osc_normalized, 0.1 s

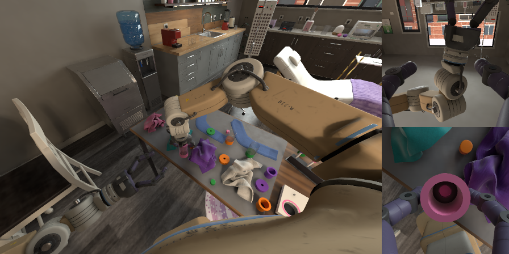R 466 -139 967, 28 -13 -95, -43 -90 0, 43, tips 0 -30 146, 0 29 146. L 353 -1 1082, 34 -94 0, 94 34 0, 70, tips 0 44 146, 0 -43 147. Base. Head -22 46. Camera 92 -29 1511, 64 -26 -72, -38 -93 0

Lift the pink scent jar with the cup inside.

[-0.056, 0.006, 0.140, 0.000, 0.000, 0.000, 0.55, 0.000, 0.000, 0.000, 0.000, 0.000, 0.000, 0.001, -0.006, -0.001, 0.000, 0.000, 0.000, -0.11, 0.000, 0.000, 0.000, 0.000, 0.000, 0.000, 0.000, 0.000, 0.000, 0.000, 0.000]
